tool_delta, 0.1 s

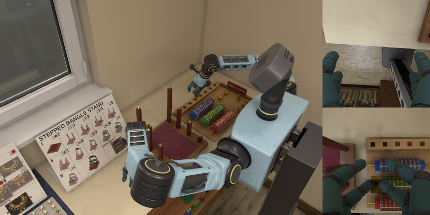R 179 943 1199, -26 93 26, 69 0 72, 30, tips 19 -23 131, 19 23 131, -19 12 128, -19 -12 128. L -84 918 663, 0 100 0, 65 0 76, 112, tips 19 66 131, 19 -66 131, -19 -66 131, -19 66 131. Base. Camera 1174, 0 66 75, 100 0 0

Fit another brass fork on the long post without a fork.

R513438493500500500501t500500500i500500500m500490495r500510495 L500500500500500500500
